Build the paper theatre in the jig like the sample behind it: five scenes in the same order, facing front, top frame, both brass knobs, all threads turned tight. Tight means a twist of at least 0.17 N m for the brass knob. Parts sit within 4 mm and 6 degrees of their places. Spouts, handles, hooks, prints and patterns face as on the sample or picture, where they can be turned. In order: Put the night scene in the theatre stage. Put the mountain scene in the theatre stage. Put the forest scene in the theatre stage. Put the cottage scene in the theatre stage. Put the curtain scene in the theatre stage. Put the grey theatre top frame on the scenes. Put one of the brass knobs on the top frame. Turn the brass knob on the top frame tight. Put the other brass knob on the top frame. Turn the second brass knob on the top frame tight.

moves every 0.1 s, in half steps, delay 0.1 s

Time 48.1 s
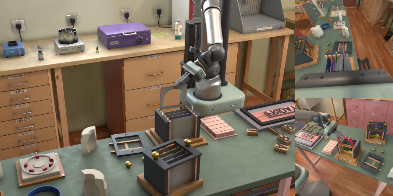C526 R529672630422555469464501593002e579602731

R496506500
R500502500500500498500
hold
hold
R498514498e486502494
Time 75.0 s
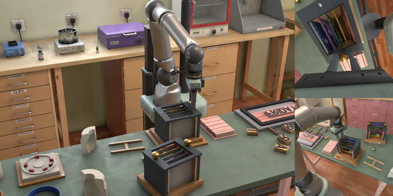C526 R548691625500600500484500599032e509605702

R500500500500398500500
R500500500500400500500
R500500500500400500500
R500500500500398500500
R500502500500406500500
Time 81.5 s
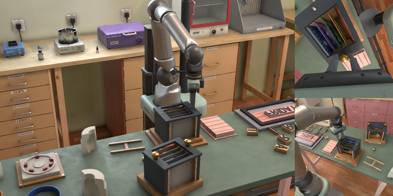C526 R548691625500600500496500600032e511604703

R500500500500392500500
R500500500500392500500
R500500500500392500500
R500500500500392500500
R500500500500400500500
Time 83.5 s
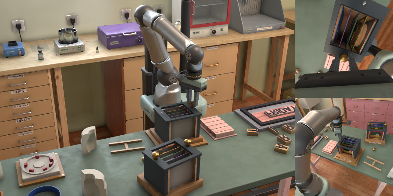C526 R549691625500600500435500576024e497609696

R500502500500610500500
R500502500500610500500
R500502500500608500500
R500502500500608500500
R500502500500608500500
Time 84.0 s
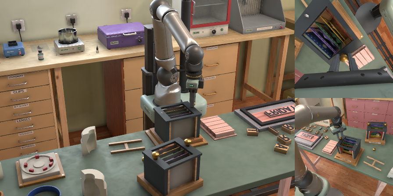C526 R549691625500600500534500594024e516603704

R500502500500608500500
R500502500500608500500e510500502
R500502500500610500500
R500502500500608500500
R500502500500608500500
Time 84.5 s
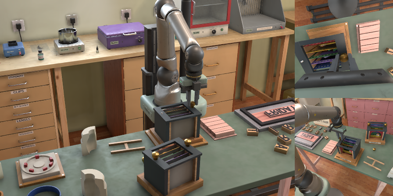C526 R549691625500600500598500518024e521602706

R500502500500610500500
R500502500500610500500
R500502500500608500500
R500502500500608500500
R500502500500608500500
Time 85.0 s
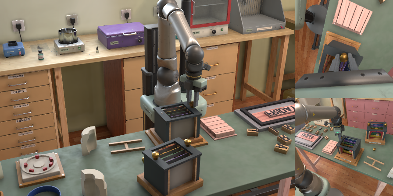C526 R549691625500600500565500424024e524602707

R500502500500608500500
R500502500500610500500
R500502500500610500500e496500498
R500502500500608500500
R500502500500602500500
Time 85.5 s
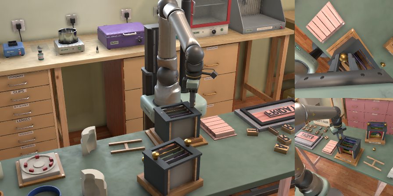C526 R549691625500600500468500405024e525602707

R500502500500564500500
hold
hold
hold
R500502500500454500510
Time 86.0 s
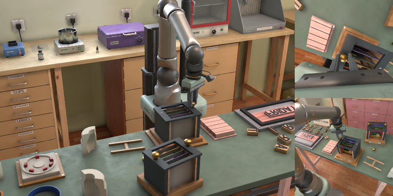C526 R549691625500600500434500425024e525602707

R500502500500406500508
R500500500500390500500
R500500500500390500500
R500500500500390500500
R500500500500390500500e490500496
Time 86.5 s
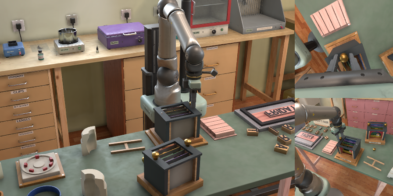C526 R549691625500600500515500401032e525602707

R500500500500390500500
R498500500500392500500
R502500500500392500500
R500500500500390500500
R500500500500390500500
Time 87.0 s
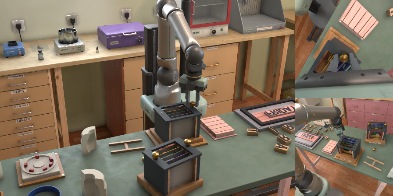C526 R549691625500600500593500463032e523602707

R500500500500392500500e486502494
R500500500500392500500
R498500500500390500500
R502500500500390502500
R500500500500390502500e478504493
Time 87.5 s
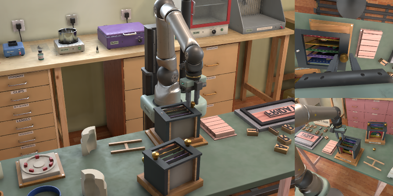C526 R549691625500600500578500562032e521602706

R500500500500390500500
R498500500500392500500
R500500500500392500500e460508485
R500500500500390500500
R498500500500390500500
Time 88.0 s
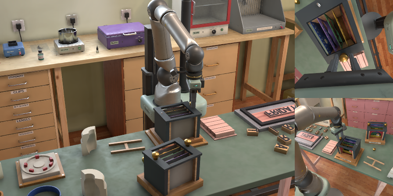C526 R548691625500600500486500599032e513603703

R500500500500392500500
R500500500500392500500
R500500500500392500500
R500500500500392500500
R500500500500398500500
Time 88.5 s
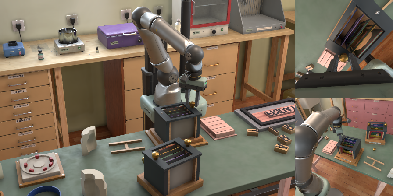C526 R548691625500600500407500537032e494611695

R502500500500438500500
R500500500500480500500
R500500500
hold
R500500500500500500492
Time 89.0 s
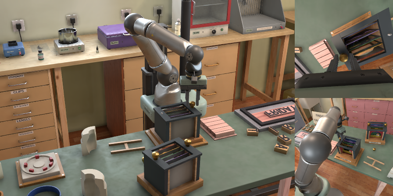C526 R548691625500600500400500499032e485617689

hold
R500500500500502500492
hold
R500500500500508500492
R500502500500546500500
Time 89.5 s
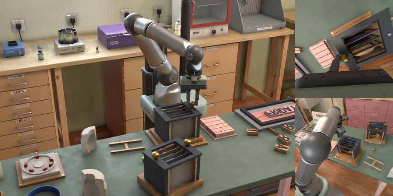C526 R549691625500600500400500501024e486617689

R500502500500586500500
R500502500500606500500
R500502500500610500500
R500502500500608500500
R500502500500608500500
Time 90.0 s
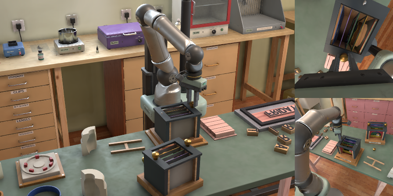C526 R549691625500600500435500576024e499608697

R500502500500608502500
R500502500500608502500
R500502500500610500500
R500502500500608500500
R500502500500608500500
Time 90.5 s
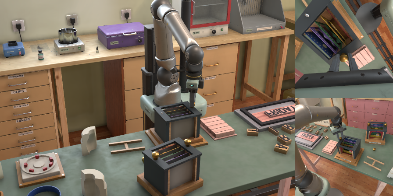C526 R549691625500600500533500594024e517602705

R500502500502608500500
R500502500502608500500
R500502500500610500500e504500500
R500502500500610500500
R500502500500608500500
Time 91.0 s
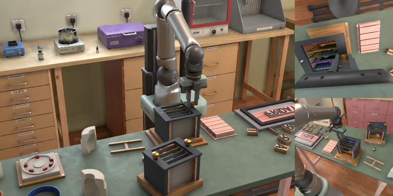C526 R549691625500600500598500519024e522602706

R500502500500608500500
R500502500500610500500
R500502500500610500500
R500502500500608500500
R500502500500608500500
